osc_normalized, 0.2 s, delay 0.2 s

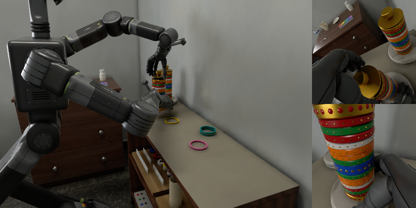R 525 106 46, -1 70 -71, 97 17 15, 96, tips 17 -11 123, 21 105 124, 4 105 125, -12 105 121, -28 102 104. L 531 117 219, 0 0 -100, 22 -98 0, 79, tips 15 1 124, 21 -94 125, 4 -93 125, -12 -94 121, -28 -95 107. Base. Camera 119 -982 475, 32 89 -34, 94 -34 -1

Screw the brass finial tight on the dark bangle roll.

[0.000, 0.000, 0.000, 0.000, 0.000, 0.000, -0.80, 0.000, 0.000, 0.000, 0.000, 0.000, 0.000, 0.000, 0.000, 0.000, 0.000, 0.000, 0.000, 0.000, 0.000, 0.000, 0.013, 0.002, 0.000, 0.000, 0.000, 0.000, -0.46, -0.001, -0.034, 0.002, 0.000, 0.038, 0.000, 0.003, 0.035, 0.001, 0.003, 0.030, -0.001, 0.000, 0.026, 0.012, 0.000, 0.000, 0.000]
